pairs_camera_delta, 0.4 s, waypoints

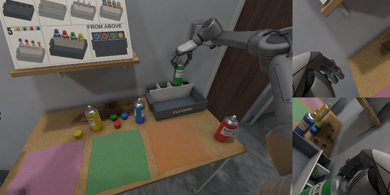R 208 -200 730, -3 60 80, -100 5 -7, 49, tips 13 17 134, 26 82 136, 7 81 135, -11 74 131. L -496 91 363, -13 82 56, 40 56 -72, 69, tips 12 -8 134, 25 -93 135, 6 -93 135, -11 -94 131. Base. Head -15 38. Camera 545, 0 -79 -62

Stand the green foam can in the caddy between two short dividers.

R: position x=-4 y=-8 z=+9 rotation rx=+0.4 ry=+0.2 rz=-0.2 grip=-15 thumb thumb_x=+3 thumb_y=+38 thumb_z=-11 index index_x=-3 index_y=-25 index_z=-6 middle middle_x=+0 middle_y=-14 middle_z=-4 ring ring_x=+0 ring_y=+0 ring_z=+0 | L: position x=+0 y=+0 z=-1 rotation rx=+0.2 ry=+0.5 rz=+0.0 grip=+1 thumb thumb_x=+0 thumb_y=+0 thumb_z=+0 index index_x=+0 index_y=+0 index_z=+0 middle middle_x=+0 middle_y=+0 middle_z=+0 ring ring_x=+0 ring_y=+1 ring_z=+0 | base forward=+0 left=+0 turn_left=+0.0
